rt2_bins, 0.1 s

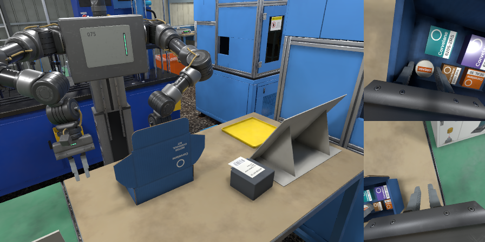R 587 -230 163, 31 2 -95, 7 -100 0, 19. L 499 95 21, 17 2 -98, 8 -100 0, 51. Base. Camera 1286 -211 633, -81 39 -43, 45 89 -4

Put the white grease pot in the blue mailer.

0 128 128 128 128 128 128 210 128 128 130 128 128 128 129 128 128 128
